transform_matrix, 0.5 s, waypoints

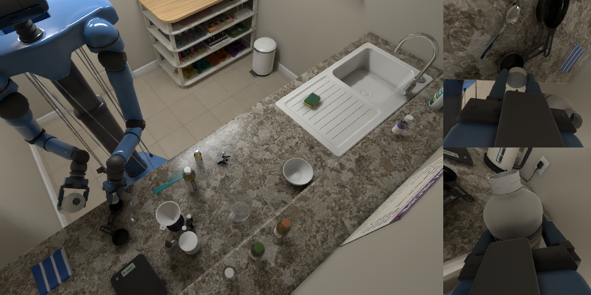R 360 -295 120, 69 -64 -35, -30 -68 67, 89. L 437 -130 86, 12 -48 -87, 22 -84 50, 41. Base. Camera 1105 78 1215, -43 28 -86, 60 80 -4
right matrix: 0.664 -0.300 0.685 0.360 0.352 -0.683 -0.640 -0.295 0.660 0.666 -0.348 0.120; gripper: 0.089
left matrix: 0.968 0.217 0.124 0.437 0.250 -0.840 -0.482 -0.130 0.000 0.498 -0.867 0.086; gripper: 0.041
base: 0.000 0.000 0.000

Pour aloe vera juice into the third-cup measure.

right matrix: 0.665 -0.298 0.685 0.360 0.356 -0.680 -0.642 -0.295 0.656 0.670 -0.346 0.121; gripper: 0.083
left matrix: 0.968 0.217 0.125 0.443 0.250 -0.839 -0.482 -0.149 0.000 0.498 -0.867 0.063; gripper: 0.035
